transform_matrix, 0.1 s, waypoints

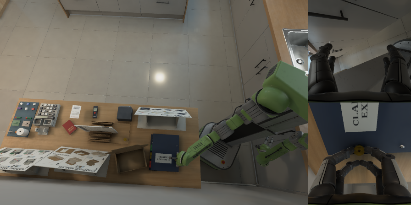R 446 -353 822, 0 0 -100, -89 -46 0, 20, tips 18 -18 146, 18 17 146, -18 6 143, -18 -6 143. L -102 225 698, -81 13 -57, 57 -2 -82, 126, tips 19 74 147, 18 -74 146, -18 -74 147, -18 74 147. Base. Camera 596 -492 2199, -31 -20 -93, -54 84 0
right matrix: 0.462 -0.887 0.002 0.446 -0.887 -0.462 0.000 -0.353 0.001 -0.001 -1.000 0.822; gripper: 0.020; thumb: 0.018 -0.018 0.146; index: 0.018 0.017 0.146; middle: -0.018 0.006 0.143; ring: -0.018 -0.006 0.143
left matrix: 0.118 0.574 -0.810 -0.102 0.992 -0.023 0.128 0.225 0.055 -0.818 -0.572 0.698; gripper: 0.126; thumb: 0.019 0.074 0.147; index: 0.018 -0.074 0.146; middle: -0.018 -0.074 0.147; ring: -0.018 0.074 0.147
base: 0.000 0.000 0.000

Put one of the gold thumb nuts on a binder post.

right matrix: 0.450 -0.893 0.001 0.447 -0.893 -0.450 0.001 -0.354 -0.001 -0.002 -1.000 0.822; gripper: 0.013; thumb: 0.018 -0.017 0.146; index: 0.018 0.016 0.146
left matrix: 0.118 0.575 -0.810 -0.102 0.992 -0.023 0.128 0.225 0.055 -0.818 -0.573 0.698; thumb: 0.018 0.074 0.147; ring: -0.018 0.074 0.146
base: 0.001 0.000 -0.001
